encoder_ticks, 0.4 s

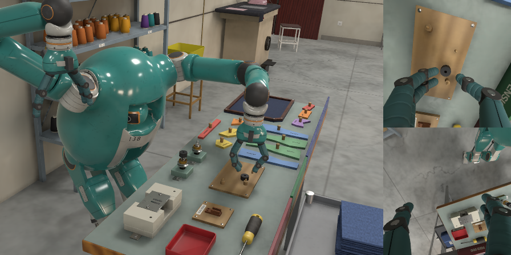R joints 79 139 -26 112 -44 105 109, 285 -419 1126, 0 0 -100, 0 100 0, 126, tips 0 -75 146, 12 74 147, -12 74 147. L joints 120 37 -76 69 -84 92 88, 587 22 905, 0 -1 -100, 88 48 0, 33, tips 0 25 146, 12 -24 147, -12 -25 147. Torso joints 381. Base. Camera 1158 -962 1495, -58 71 -39, 76 65 6
2943,3626,1751,3322,1546,3247,3286,126,0,-75,146,12,74,147,-12,74,147,3409,2465,1186,2837,1096,3097,3044,33,0,25,146,12,-24,147,-12,-25,147,381,0,0,2048

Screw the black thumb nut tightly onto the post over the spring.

2943,3626,1751,3322,1546,3247,3286,126,0,-75,146,12,74,147,-12,74,147,3391,2461,1176,2848,1080,3077,3053,33,0,25,146,12,-24,147,-12,-25,147,381,0,0,2048
